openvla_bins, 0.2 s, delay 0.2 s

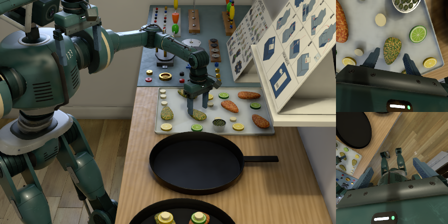R -234 -158 1271, 1 85 53, -65 41 -64, 110. L 116 -15 1848, 1 85 53, -77 34 -54, 65. Base. Camera 1014, -1 -85 -53

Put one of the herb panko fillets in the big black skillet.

128 128 128 128 128 128 255 129 136 132 128 129 129 150 128 128 128
